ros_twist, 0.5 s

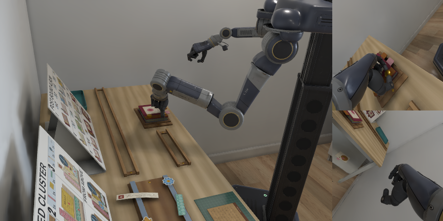R 436 -396 141, 33 -17 -93, 83 53 20, 20, tips 16 23 106, 17 72 107, 6 44 74, -10 40 66, -21 39 59. L 496 110 33, 1 1 -100, -23 97 1, 8, tips 19 -30 107, 18 -62 108, 7 -44 63, -10 -41 57, -22 -41 52. Base. Camera 235 1258 639, 19 -88 -44, -97 -23 4

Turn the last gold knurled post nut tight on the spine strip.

right_twist: {linear: {x: 0.000, y: 0.000, z: 0.000}, angular: {x: 0.00, y: 0.00, z: 0.00}}
right_gripper: {position: 0.019}
right_thumb: {thumb_x: 0.000, thumb_y: 0.000, thumb_z: 0.000}
right_index: {index_x: 0.000, index_y: 0.000, index_z: 0.000}
right_middle: {middle_x: 0.000, middle_y: 0.000, middle_z: 0.000}
right_ring: {ring_x: 0.000, ring_y: 0.000, ring_z: 0.000}
right_little: {little_x: 0.000, little_y: 0.000, little_z: 0.000}
left_twist: {linear: {x: -0.001, y: -0.001, z: -0.001}, angular: {x: -0.01, y: 0.01, z: -0.29}}
left_gripper: {position: 0.000}
left_thumb: {thumb_x: -0.002, thumb_y: 0.001, thumb_z: 0.002}
left_index: {index_x: 0.000, index_y: 0.000, index_z: 0.000}
left_middle: {middle_x: 0.000, middle_y: -0.002, middle_z: -0.002}
left_ring: {ring_x: 0.000, ring_y: -0.002, ring_z: -0.002}
left_little: {little_x: -0.001, little_y: -0.002, little_z: -0.002}
cmd_vel: {linear: {x: 0.000, y: 0.000}, angular: {z: 0.000}}
